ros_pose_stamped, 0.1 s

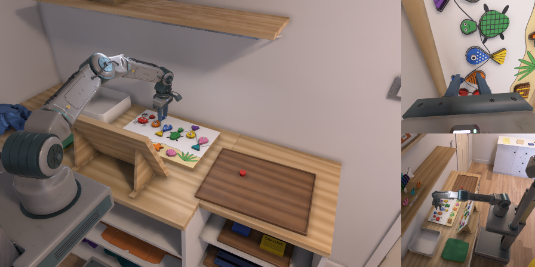R 742 58 69, 1 9 -100, -100 0 -1, 37. Base. Camera -266 -629 861, 73 34 -59, 44 -90 2
pose: {position: {x: 0.7420, y: 0.0579, z: 0.0694}, orientation: {x: -0.707, y: 0.705, z: 0.030, w: 0.037}}
gripper: {position: 0.0368}
base: {forward: 0.0000, left: 0.0000, turn_left: 0.000}

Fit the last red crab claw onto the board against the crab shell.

pose: {position: {x: 0.7241, y: -0.0090, z: 0.0692}, orientation: {x: -0.789, y: 0.614, z: 0.022, w: 0.019}}
base: {forward: 0.0001, left: 0.0000, turn_left: 0.000}
